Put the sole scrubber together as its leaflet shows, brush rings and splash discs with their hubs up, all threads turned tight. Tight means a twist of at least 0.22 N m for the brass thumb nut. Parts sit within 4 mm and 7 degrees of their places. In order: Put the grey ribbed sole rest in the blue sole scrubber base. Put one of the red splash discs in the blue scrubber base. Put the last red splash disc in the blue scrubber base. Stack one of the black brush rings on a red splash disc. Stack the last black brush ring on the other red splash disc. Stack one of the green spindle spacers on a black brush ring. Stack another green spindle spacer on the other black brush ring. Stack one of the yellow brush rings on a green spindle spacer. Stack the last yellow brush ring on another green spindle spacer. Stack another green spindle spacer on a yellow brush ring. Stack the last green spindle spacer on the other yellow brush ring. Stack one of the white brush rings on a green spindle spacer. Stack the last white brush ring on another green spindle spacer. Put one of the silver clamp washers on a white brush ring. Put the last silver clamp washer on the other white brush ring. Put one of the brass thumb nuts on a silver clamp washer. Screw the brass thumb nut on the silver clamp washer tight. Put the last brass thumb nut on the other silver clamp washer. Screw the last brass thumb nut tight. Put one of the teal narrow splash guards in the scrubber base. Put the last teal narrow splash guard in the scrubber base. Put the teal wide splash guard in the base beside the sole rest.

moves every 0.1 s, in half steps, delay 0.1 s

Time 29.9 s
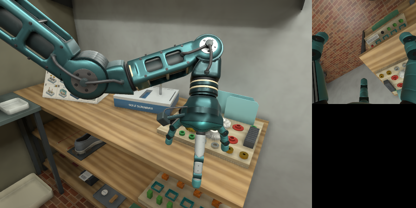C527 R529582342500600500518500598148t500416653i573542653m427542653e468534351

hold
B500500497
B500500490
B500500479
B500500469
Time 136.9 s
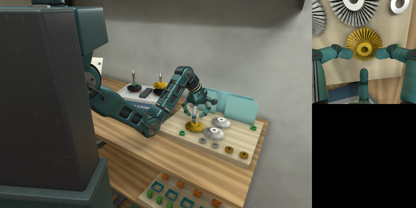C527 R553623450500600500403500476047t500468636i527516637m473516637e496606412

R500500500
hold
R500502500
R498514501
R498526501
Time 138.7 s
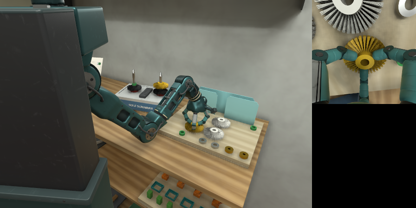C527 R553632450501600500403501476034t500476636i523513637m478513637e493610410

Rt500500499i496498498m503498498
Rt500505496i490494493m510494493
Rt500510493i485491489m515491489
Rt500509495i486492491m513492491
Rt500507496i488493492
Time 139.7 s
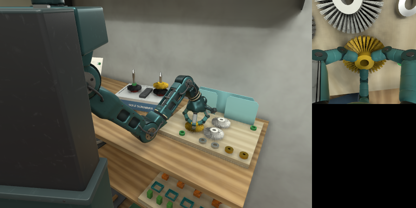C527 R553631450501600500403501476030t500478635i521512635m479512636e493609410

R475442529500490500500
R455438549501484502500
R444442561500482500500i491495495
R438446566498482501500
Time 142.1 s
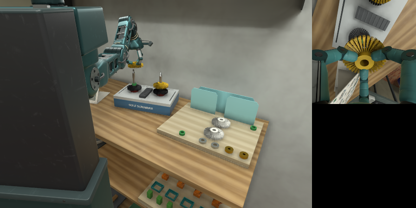C527 R472579534500600499457499410030t500478635i521512635m479512636e459549459

R486514515501494502500
R498504504
hold
hold
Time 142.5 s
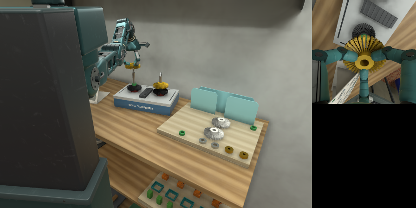C527 R470580536499600499459499409030t500478635i521512635m479512636e458548459

hold
Rt500504498
R503506500
R506518500
R504530502
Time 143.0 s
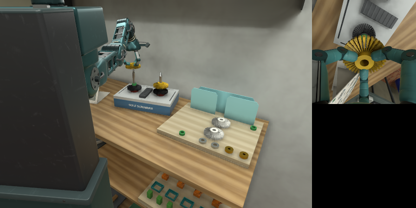C527 R471581536499600500459499409030t500478635i521512635m479512636e458549459

R501536502
R500538500
R500544500
R500554500
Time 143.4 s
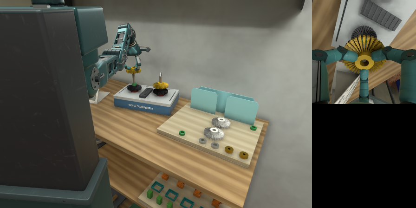C527 R471589536499600500459499409030t500478635i521512635m479512635e458556458

R503570500
R503566500
R502550499
R502528499t500502499i495497498m505497497
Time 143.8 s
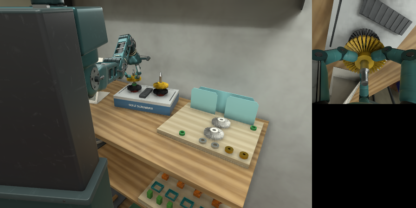C527 R471603536499600499459499409030t500478635i521512635m479512636e458564457

R503512500t500501500i499500500m501500500
Rt500499500i501500500m499500500
Rt500498500i501501500m499501500
Rt500497500i502501500m499501500
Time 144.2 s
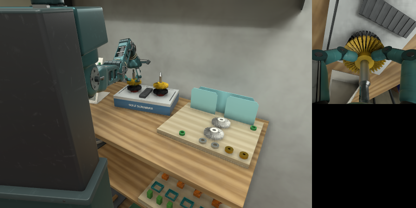C527 R471606536500600500459499409032t500477635i522512636m478513636e458565456

Rt500497500i503501500m498501500
Rt500494501i504503500m495503500
Rt500494501m495503500
Ri503502500
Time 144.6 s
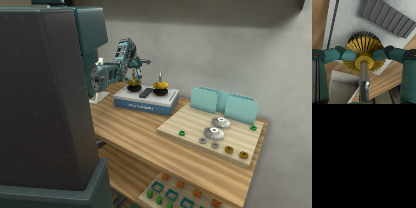C527 R471606536500600500459499409041t500472636i525514636m474515636e459565456

Rm499500500
hold
hold
hold
R500476500t500498501i502501501m499501501
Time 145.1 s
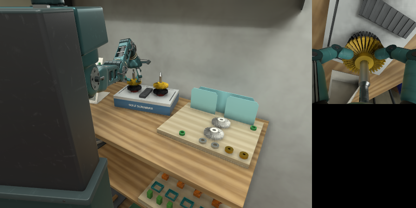C527 R471606536499600500459499409046t500469636i527516636m472516636e458565456

R500450500
R498426501
R499412498
R500418497
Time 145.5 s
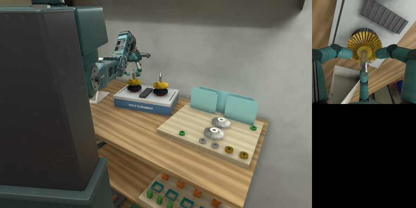C527 R471591536499600500459500409049t500467637i529517637m471516637e459556458

R506438492500502500500t500503499i497498499m503499499
R520468475500506500500t500505499i495497499m504497499
R535496454500512500500
R545520435499516498500t500503500i497498500m503498500
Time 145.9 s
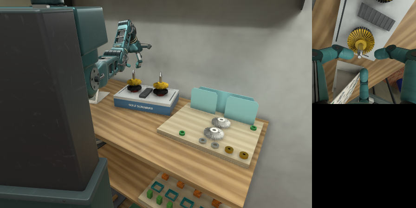C527 R475583530500600500455500411041t500471636i525514636m475515636e461558458

R553534423499520498500t500502500i499500500m501500500
R554542419500522500500m501499500
R557542419498522501500
R557542419497522500500
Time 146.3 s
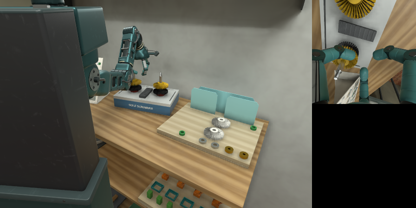C527 R487590513500600501442501419038t500473636i524514636m476514636e467578451

R556544421497522500500
R553544420497522500500
R554544419499522498500
R556544421499522498500
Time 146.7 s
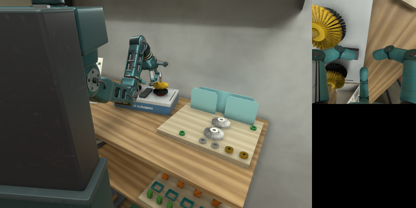C527 R499600496501600501429501430038t500473636i524514636m476514636e472592441

R554542422500522500500
R554542422500522500500
R554542422497522500500
R554540419497520500500
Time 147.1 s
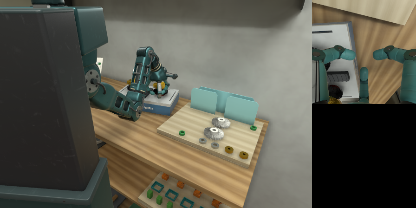C527 R511609478501600501418501443038t500473636i524514636m476514636e478603430

R552538419500520500500
R552538419500522500500
R550536417498522501500
R550534417497522500500
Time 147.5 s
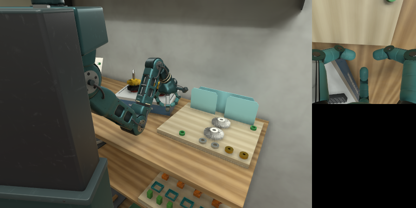C527 R522617460500600501410501457038t500473636i524514636m476514636e482611417

R550534417497522500500
R550536420498522501500
R545534427500520500500
R536526443499514498500
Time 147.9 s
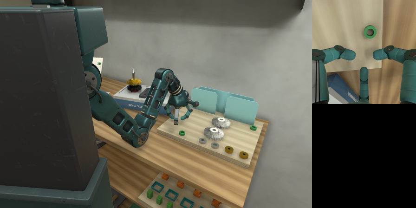C527 R533625442500600501404500472038t500473636i524514636m476514636e484616406

R524518461499510498500
R513508481
R503502495
hold
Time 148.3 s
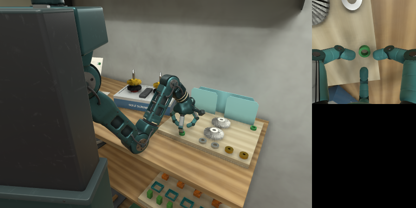C527 R536627437500600500403500476038t500473636i524514636m476514636e484617403

R498500501
R498504501
R498522501
R497538500
R497540500
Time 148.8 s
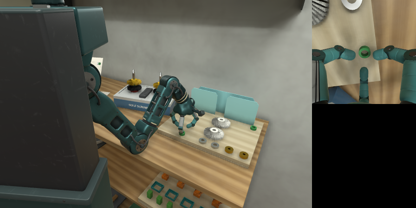C527 R536631437500600500403500476038t500473636i524514636m476514636e482619401

R500532500
R500516500500500500500
hold
R500500500
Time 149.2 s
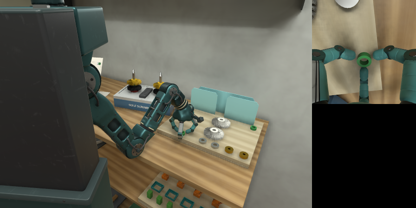C527 R536636437500600500403500476038t500473636i524514636m476514636e480620399

Rt500505500i495497500m504498500
Rt500509500i491495500
Rt500504500i496498500m504498500
Rt500503500i496498500m504498500
R500500500t500502500i497498500m504498500
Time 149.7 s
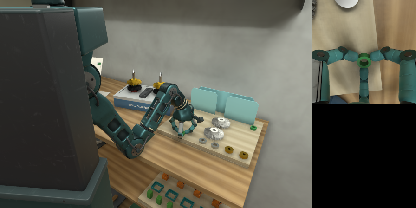C527 R536636437500600500403500476027t500479636i518511636m480512636e480620399

Rm504498500
Rt500498500i499500500m501499500
Rt500503497i493496495m507496495
Rt500507494i488493490m513493490
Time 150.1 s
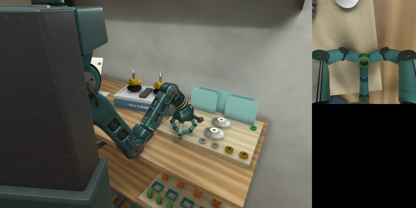C527 R536636437500600500403500476024t500479636i517510637m482511637e480620399

Rt500509494i486492490m514492490
Rt500507496
Ri488493492m512493492
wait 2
R498480504
